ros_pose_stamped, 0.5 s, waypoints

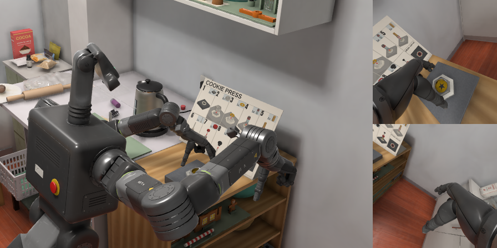R 370 -468 330, 0 0 -100, 100 0 0, 96, tips 15 -12 123, 23 106 124, 6 106 125, -10 40 66, -21 39 60. L 549 14 101, -7 -15 -99, -87 50 -2, 96, tips 15 11 123, 23 -106 124, 6 -101 125, -10 -41 66, -21 -39 59. Base. Camera -555 -1137 1114, 59 66 -47, 76 -65 4
right_pose: {position: {x: 0.3700, y: -0.4680, z: 0.3299}, orientation: {x: -0.707, y: -0.707, z: 0.000, w: 0.001}}
right_gripper: {position: 0.0960}
right_thumb: {thumb_x: 0.0150, thumb_y: -0.0123, thumb_z: 0.1230}
right_index: {index_x: 0.0233, index_y: 0.1055, index_z: 0.1243}
right_middle: {middle_x: 0.0061, middle_y: 0.1063, middle_z: 0.1253}
right_ring: {ring_x: -0.0097, ring_y: 0.0399, ring_z: 0.0663}
right_little: {little_x: -0.0215, little_y: 0.0390, little_z: 0.0599}
left_pose: {position: {x: 0.5487, y: 0.0143, z: 0.1006}, orientation: {x: 0.497, y: -0.863, z: 0.050, w: 0.069}}
left_gripper: {position: 0.0960}
left_thumb: {thumb_x: 0.0154, thumb_y: 0.0115, thumb_z: 0.1233}
left_index: {index_x: 0.0230, index_y: -0.1058, index_z: 0.1243}
left_middle: {middle_x: 0.0056, middle_y: -0.1008, middle_z: 0.1254}
left_ring: {ring_x: -0.0096, ring_y: -0.0407, ring_z: 0.0659}
left_little: {little_x: -0.0215, little_y: -0.0391, little_z: 0.0591}
base: {forward: 0.0000, left: 0.0000, turn_left: 0.000}

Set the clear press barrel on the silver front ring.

right_pose: {position: {x: 0.3698, y: -0.4680, z: 0.3299}, orientation: {x: -0.707, y: -0.707, z: 0.000, w: 0.001}}
right_thumb: {thumb_x: 0.0149, thumb_y: -0.0120, thumb_z: 0.1231}
right_index: {index_x: 0.0226, index_y: 0.1056, index_z: 0.1243}
right_middle: {middle_x: 0.0054, middle_y: 0.1063, middle_z: 0.1253}
right_ring: {ring_x: -0.0098, ring_y: 0.0399, ring_z: 0.0661}
right_little: {little_x: -0.0213, little_y: 0.0390, little_z: 0.0599}
left_pose: {position: {x: 0.5391, y: 0.0447, z: 0.1050}, orientation: {x: 0.497, y: -0.864, z: 0.047, w: 0.065}}
left_gripper: {position: 0.0749}
left_thumb: {thumb_x: 0.0151, thumb_y: -0.0037, thumb_z: 0.1240}
left_index: {index_x: 0.0237, index_y: -0.0912, index_z: 0.1251}
left_middle: {middle_x: 0.0061, middle_y: -0.0931, middle_z: 0.1253}
left_ring: {ring_x: -0.0096, ring_y: -0.0408, ring_z: 0.0656}
left_little: {little_x: -0.0213, little_y: -0.0388, little_z: 0.0587}
base: {forward: -0.0001, left: 0.0001, turn_left: 0.000}
